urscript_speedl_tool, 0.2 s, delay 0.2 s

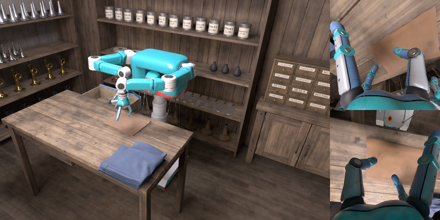R -259 833 1565, 0 100 1, 42 1 -91, 50, tips 0 -31 123, 96 0 109, 0 32 123, -96 0 108. L -244 830 1366, 0 100 0, -95 0 30, 50, tips 0 32 123, 94 0 111, 0 -32 123, -96 0 109. Base. Camera 1774, 2 50 86, 100 -3 0

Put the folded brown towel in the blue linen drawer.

speedl(in_tool([0.060, 0.067, 0.010, 0.01, 0.00, -0.46]), a=5) # right
rq_move(154) # right
set_thumb([0.000, 0.000, 0.000]) # right
set_index([0.000, 0.000, 0.000]) # right
set_middle([0.000, 0.000, 0.000]) # right
set_ring([0.000, 0.000, 0.000]) # right
speedl(in_tool([-0.020, 0.066, 0.007, 0.00, 0.00, 0.61]), a=5) # left
rq_move(153) # left
set_thumb([0.000, 0.000, 0.000]) # left
set_index([0.000, 0.000, 0.000]) # left
set_middle([0.000, 0.000, 0.000]) # left
set_ring([0.000, 0.000, 0.000]) # left
set_base([0.000, 0.000, 0.00])
